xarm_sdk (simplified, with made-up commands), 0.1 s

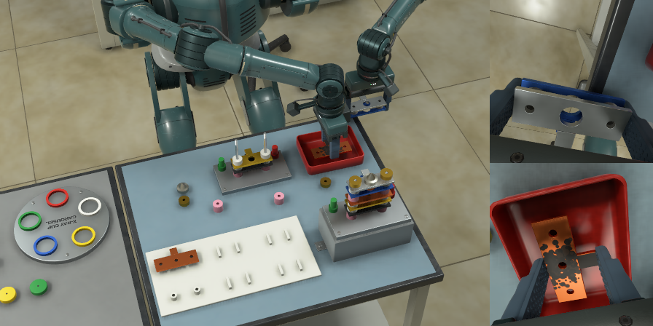R 432 180 34, 0 5 -100, -100 0 0, 49. L 333 310 25, 0 0 -100, 1 -100 0, 93. Base. Camera 1688 -330 1454, -66 16 -74, 27 96 -3
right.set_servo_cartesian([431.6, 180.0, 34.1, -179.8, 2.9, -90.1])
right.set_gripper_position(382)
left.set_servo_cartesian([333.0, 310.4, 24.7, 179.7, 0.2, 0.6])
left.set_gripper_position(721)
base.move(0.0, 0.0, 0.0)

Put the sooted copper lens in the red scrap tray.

right.set_servo_cartesian([431.6, 180.0, 19.1, -179.7, 3.0, -90.1])
right.set_gripper_position(305)
left.set_servo_cartesian([332.8, 310.3, 25.5, 179.8, 0.2, 0.6])
left.set_gripper_position(645)
